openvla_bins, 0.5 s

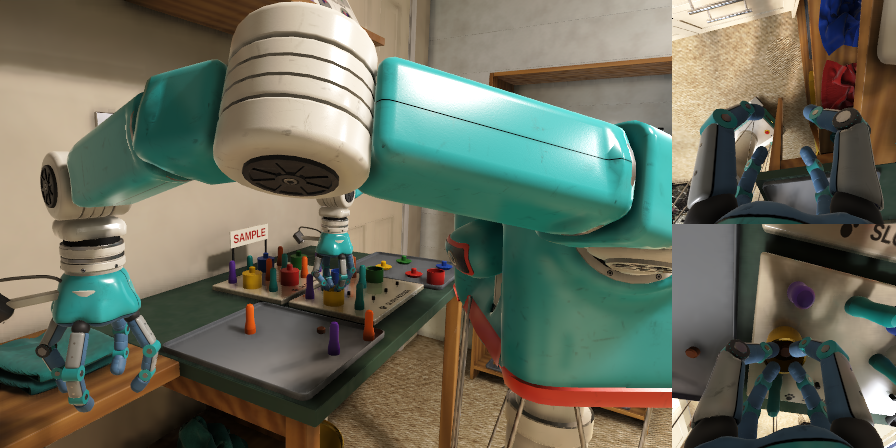R -5 141 1014, -2 99 17, 90 -6 44, 20, tips 0 -17 121, 17 0 121, 0 17 121, -16 0 121. L -255 171 488, -2 99 16, -100 -1 -5, 60, tips 0 37 123, 37 0 123, 0 -37 123, -37 0 123. Base. Camera 363, 1 -99 -16

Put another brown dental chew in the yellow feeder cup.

128 122 127 128 128 128 72 128 124 129 133 128 129 128 132 129 123 128 129 128 128 128 128 128 128 121 128 128 128 128 128 128 128 128 128 128 128 128 128 128 128
